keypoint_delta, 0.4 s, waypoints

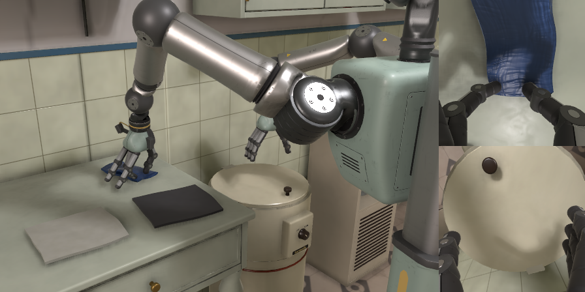R 174 542 1420, 0 100 0, -93 0 -37, 126, tips 0 -75 145, 23 74 147, 0 74 147, -23 74 147. L -235 520 1194, -7 99 15, 66 -7 75, 25, tips 0 22 145, 23 -99 132, 0 -21 146, -23 -98 133. Camera 1393, 0 34 94, 100 0 0

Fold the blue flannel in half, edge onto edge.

R500500500 L500503500485502481517499518t500488497i500511508m500515496r500508506
